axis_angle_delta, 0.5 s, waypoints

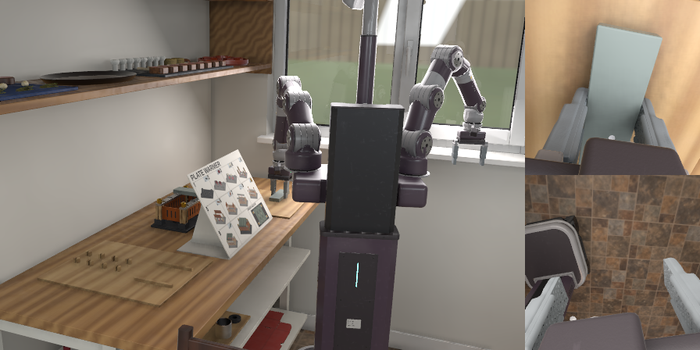R 304 -451 235, 0 0 -100, 0 -100 0, 94. L 440 284 25, 0 0 -100, -28 -96 0, 46. Base. Camera -1826 182 717, 96 8 -26, 8 -100 2

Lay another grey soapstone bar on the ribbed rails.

right position: 0.0 0.0 0.0
left position: 0.2 2.6 8.6; rotation: 0.04 -0.06 1.00 3.8; gripper: 3.7
base: 0.0 0.0 0.0
